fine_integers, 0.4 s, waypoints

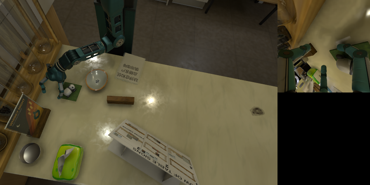R 390 -278 797, 58 -20 -79, -19 91 -37, 84, tips 0 -50 152, 44 25 152, -43 25 152. Base. Camera 709 154 1673, -41 5 -91, -11 99 10
38959,-27810,79703,-4009,24941,-4073,8363,0,-5020,15242,4364,2520,15228,-4308,2488,15209,0,0,0

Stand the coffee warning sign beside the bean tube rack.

38853,-25461,86410,-5506,25075,-3856,7339,0,-4363,15245,3927,2298,15230,-3909,2288,15209,7,0,-11
